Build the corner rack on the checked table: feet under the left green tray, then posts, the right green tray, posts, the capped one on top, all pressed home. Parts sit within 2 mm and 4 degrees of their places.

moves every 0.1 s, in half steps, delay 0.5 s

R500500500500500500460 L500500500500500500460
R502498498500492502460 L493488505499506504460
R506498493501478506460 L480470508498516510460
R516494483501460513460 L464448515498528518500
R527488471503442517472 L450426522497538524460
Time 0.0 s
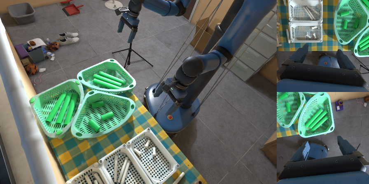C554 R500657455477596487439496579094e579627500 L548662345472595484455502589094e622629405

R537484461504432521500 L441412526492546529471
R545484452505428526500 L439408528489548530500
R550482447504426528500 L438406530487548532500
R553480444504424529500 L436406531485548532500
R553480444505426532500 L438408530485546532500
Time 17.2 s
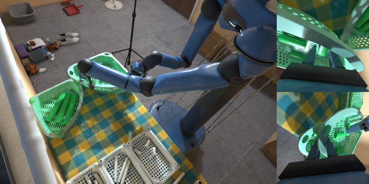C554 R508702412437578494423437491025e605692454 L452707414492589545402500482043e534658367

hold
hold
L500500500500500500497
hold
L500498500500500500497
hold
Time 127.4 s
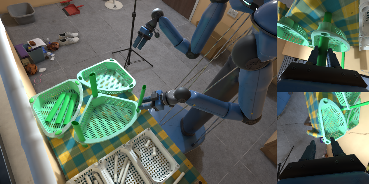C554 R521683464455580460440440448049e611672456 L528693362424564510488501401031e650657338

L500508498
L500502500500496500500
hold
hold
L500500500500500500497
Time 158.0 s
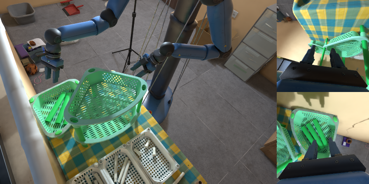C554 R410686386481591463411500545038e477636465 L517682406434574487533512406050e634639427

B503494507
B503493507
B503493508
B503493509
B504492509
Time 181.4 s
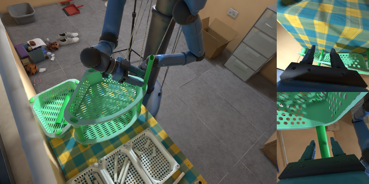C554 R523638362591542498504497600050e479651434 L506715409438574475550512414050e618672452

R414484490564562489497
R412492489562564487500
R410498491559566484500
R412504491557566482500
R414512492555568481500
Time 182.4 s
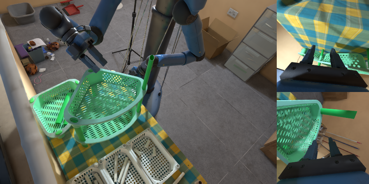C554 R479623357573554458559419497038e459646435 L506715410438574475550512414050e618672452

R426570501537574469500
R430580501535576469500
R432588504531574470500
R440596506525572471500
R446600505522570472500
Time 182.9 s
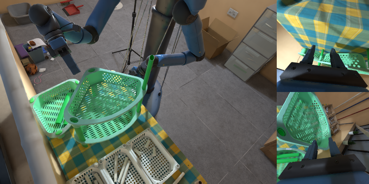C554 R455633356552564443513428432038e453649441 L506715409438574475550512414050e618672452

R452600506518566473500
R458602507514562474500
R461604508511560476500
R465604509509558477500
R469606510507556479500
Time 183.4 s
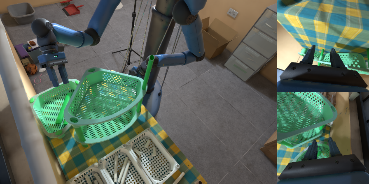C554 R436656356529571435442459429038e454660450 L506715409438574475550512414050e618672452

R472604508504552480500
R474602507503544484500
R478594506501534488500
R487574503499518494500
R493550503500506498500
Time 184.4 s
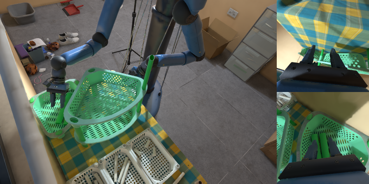C554 R417711360495577436400500508038e463675465 L506715409438574475550512414050e618672452

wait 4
R501514496
R500532492500498500500
R500544490
R500548490
R500540492
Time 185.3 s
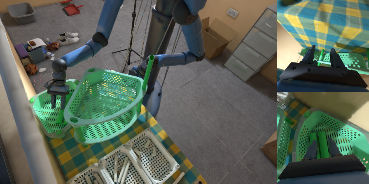C554 R417714360495577436400500509038e463675465 L506715409438574475550512414050e618672452

R499528496
R500520498
R500516498
R500510498
hold
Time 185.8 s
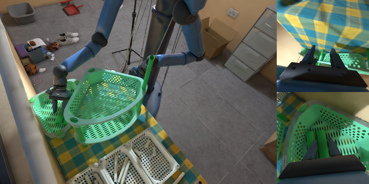C554 R417725358496577436400500508038e462674463 L506715409438574475550512414050e618672452

hold
R500498500498500500497
hold
R500500502500500500500
R500500500500500500497
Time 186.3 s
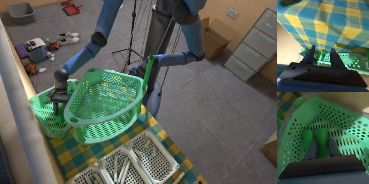C554 R417729357495577436400500508038e461673462 L506715409438574475550512414050e618672452

R500500500500500500497
R500498500
R500498500500500500497
hold
R500500500500500500497
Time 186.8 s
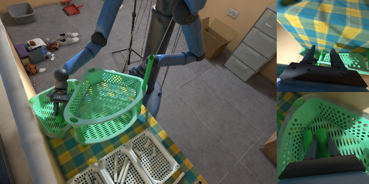C554 R417729357495577436400500508035e461673462 L506715409438574475550512414050e618672452

R500500500500500500497
R500500500500500500497
R500498500500500500497
R500498500500500500497
R500500500500500500497
R500500500500500500497
R500490500500500500497
R500472500500500500497
R500448500500500502497
R500426498500498502497
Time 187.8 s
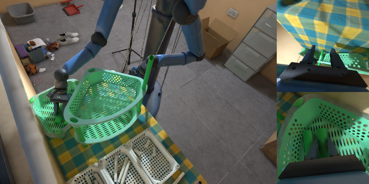C554 R417729357496577436400500508031e461673462 L506715409438574475550512414050e618672452

R502408490501492506500
R504400482501482515497
R507396477503472523497
R511396476502466529497
R514396474503462535497
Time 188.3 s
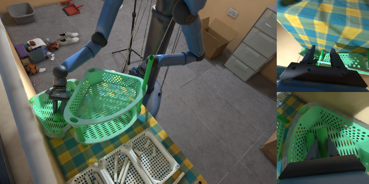C554 R417721357495576436400500507031e462673463 L506715409438574475550512414050e618672452

R516398475504460540497
R520396472503456542497
R523400470503452544497
R525400469505450546497
R529402467504448550497
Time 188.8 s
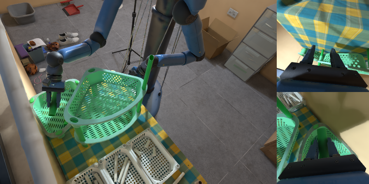C554 R419693352494576436403480484031e460669458 L506715409438574475550512414050e618672452

R531404468505446554497
R536406465506444557500
R541410462506442559497
R543418462507440561497
R547428461507440563497
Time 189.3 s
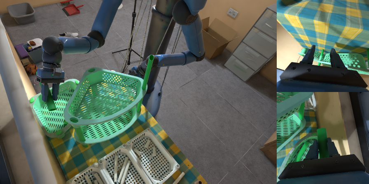C554 R425665344491575435436445445031e460660447 L506715409438574475550512414050e618672452

R549438461507440563497
R551450462507440565500
R552460460509440565500
R553474460509442565500
R555488461509444565497
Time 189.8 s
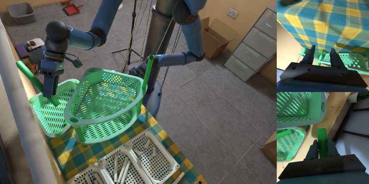C554 R436640333486573433511434426031e464647434 L506715409438574475550512414050e618672452

R550508466508450559500
R541526472506460546500
R528540483504474531500
R511544494501488515500
R502534500
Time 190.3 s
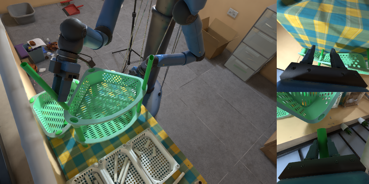C554 R451630322482568429581469450031e472638427 L506715409438574475550512414050e618672452

R500514502
hold
hold
hold
hold
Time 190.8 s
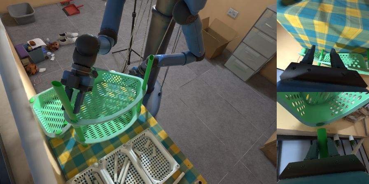C554 R459638317480565427596499473031e479642427 L506715409438574475550512414050e618672452

R500500500
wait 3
R500504500500492502500
R500508500499484504500
R500510500500482502500
R500510500500484502500
R498508500500490502500
R500502500
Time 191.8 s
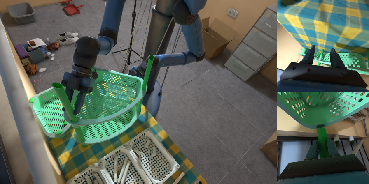C554 R459639317480565427596499473031e479643428 L506715409438574475550512414050e618672452

hold
hold
R500504500
R500508500
R500510502
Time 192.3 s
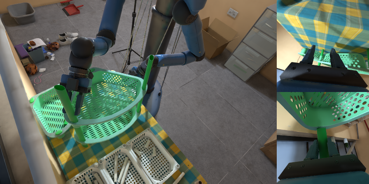C554 R458642317488564424599502486031e476645430 L506715409438574475550512414050e618672452

R502508502
R502504500
hold
hold
hold
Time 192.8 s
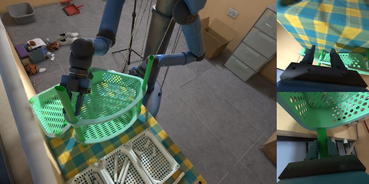C554 R459643317488564424599502486031e476645430 L506715409438574475550512414050e618672452

R500506500
R500514500
R500518500
R500516502
R500510502
hold
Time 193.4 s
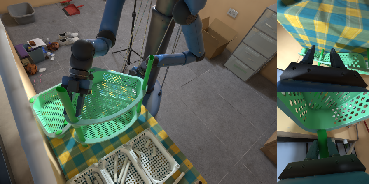C554 R459644317488564424599502486031e477646430 L506715409438574475550512414050e618672452

R500502500
R500500498
R500498498
hold
hold
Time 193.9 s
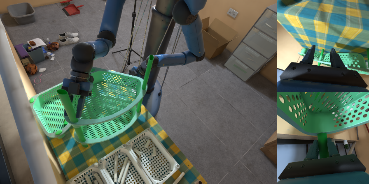C554 R459647317488564424599502486031e477648431 L506715410438574475550512414050e618672452

hold
hold
hold
hold
hold
R500500502
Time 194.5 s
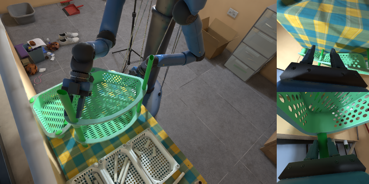C554 R459647317488564424599502486031e477647431 L506715409438574475550512414050e618672452

hold
hold
hold
R500500500500500500519
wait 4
R500498500
hold
hold
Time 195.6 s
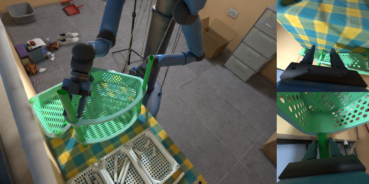C554 R459647317488564424599502486047e477647431 L506715409438574475550512414050e618672452

hold
R501484513500500500497
R504464528500502498497
R505444546500508490500
R502432560501518478497
R487438569502536460500
R474454572504554442497
R463476570506562436500
R456494564506564436497
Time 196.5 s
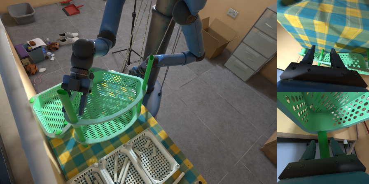C554 R459643320488564424599501485047e477648432 L506715409438574475550512414050e618672452

R453514557505564438500
R454530552505566440500
R455546546505568440500
R456560542504568442500
R460576534503568446500
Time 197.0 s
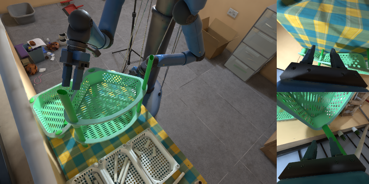C554 R455630338488571430579464450041e473647432 L507715410438574475550512414050e618672452

R463590529505570446500
R468598524507566450500
R472604518506564454500
R477606513504560460500
R479606510504556462500
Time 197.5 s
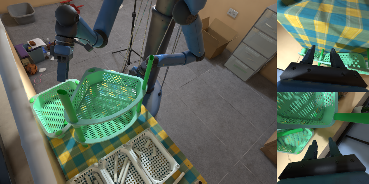C554 R442640352491579440505440420038e465652438 L506715409438574475550512414050e618672452

R484604507503554466500
R485606505505552468500
R485608503504550470500
R490606500504548472500
R492602498505544475500
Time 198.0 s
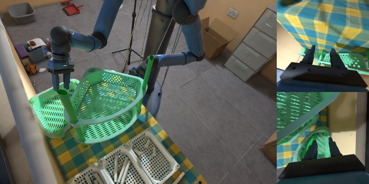C554 R434667358494586449433459438038e463663448 L506715409438574475550512414050e618672452

R495594497505540477500
R497572495503528484500
R499548496502516492500
R500522498500508498500
R502506500
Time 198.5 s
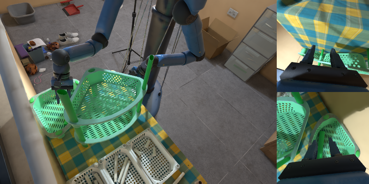C554 R430697359498589455403486478038e464668454 L506715409438574475550512414050e618672452

hold
hold
hold
hold
hold
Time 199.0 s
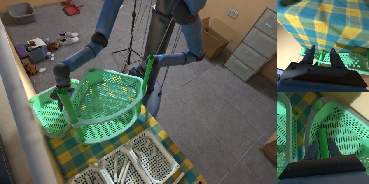C554 R429715358499591458400500502038e464668454 L506715409438574475550512414050e618672452

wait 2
R500516498
R501534494498500498500
R503544495
R501548494
R503540497
R500528498
R500522498
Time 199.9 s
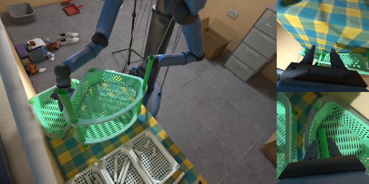C554 R429716358499591458400500502038e464668454 L506715410438574475550512414050e618672452

R500516498
R500508498
hold
hold
R500498500500498500497
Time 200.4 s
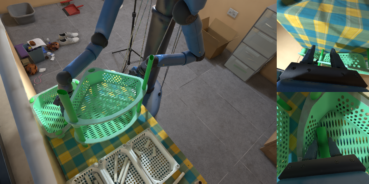C554 R429728357500591458400501502038e463667453 L506715409438574475550512414050e618672452

R500500500500498500497
hold
R500500500500502500497
hold
R500498500500500502497
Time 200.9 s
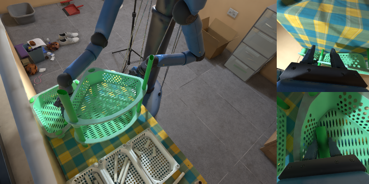C554 R429730356500591458400501501038e463667453 L506715409438574475550512414050e618672452

hold
R500500500500500500497
R500500500500500500497
R500500500500500500497
R500500500500500500497
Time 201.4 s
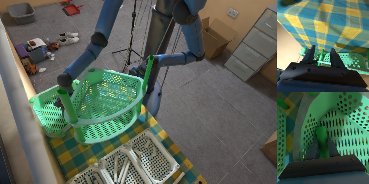C554 R429730356500591458400500502031e463667453 L506715409438574475550512414050e618672452

R500498500500500500497
R502500502500500500497
R500500502500500500497
R500500500500500500497
R500498500500500500497
R500498500500500500497
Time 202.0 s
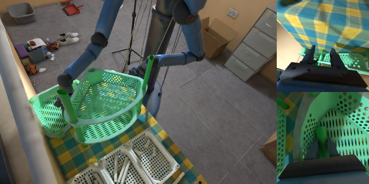C554 R429730356499591458400500501031e463667453 L506715409438574475550512414050e618672452

R500490500500500500497
R500474500500500500497
R500450500500498500497
R500426498500496500497
R501408496498490502497
R501398496493480505497
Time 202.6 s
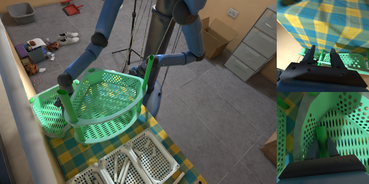C554 R429730356499591458400500501031e463667453 L506715409438574475550512414050e618672452

R503394497490468510497
R505392497489462512497
R506392499489458514497
R506392501486456517497
R508392502484454519497
